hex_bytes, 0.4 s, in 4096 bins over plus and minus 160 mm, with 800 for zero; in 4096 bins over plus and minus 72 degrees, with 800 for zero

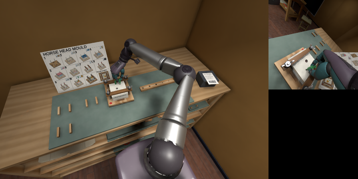R -102 612 568, 0 100 0, -80 0 -60, 1, tips 15 34 125, 16 56 126, 6 44 67, -10 41 59, -21 41 54. Base. Camera 752, 0 78 62, 100 0 0

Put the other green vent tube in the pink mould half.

7EC8028637EF8157F7FEC800800800800800800800800800800800800800800800800800800
